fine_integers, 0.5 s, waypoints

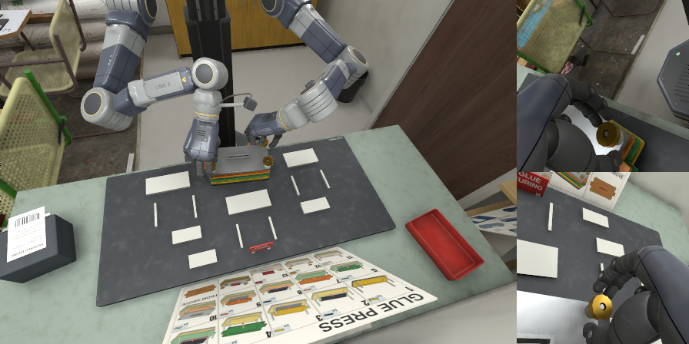R 492 -86 104, 0 0 -100, 89 -46 0, 35, tips 15 22 124, 23 71 126, 7 72 125, -10 41 65, -22 39 58. L 440 78 105, 0 0 -100, 60 80 0, 34, tips 15 -22 124, 24 -71 125, 6 -72 126, -10 -40 65, -22 -39 59. Base. Camera 870 -79 654, -51 18 -84, 25 97 5
49214,-8553,10421,-26783,-16387,-10,3471,1481,2171,12441,2339,7114,12572,654,7169,12549,-985,4115,6458,-2191,3943,5757,44014,7792,10479,9917,29758,-36,3449,1464,-2207,12388,2374,-7145,12532,650,-7166,12567,-982,-4041,6516,-2154,-3915,5871,0,0,0

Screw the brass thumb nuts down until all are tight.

49234,-8507,10318,-23252,-21099,26,3514,1521,2088,12441,2336,7122,12570,657,7175,12548,-985,4015,6558,-2090,3960,5908,43872,7772,10445,4056,31127,-33,3438,1480,-2216,12391,2376,-7201,12555,679,-7209,12563,-982,-4041,6616,-2131,-3916,5879,-6,-2,-2
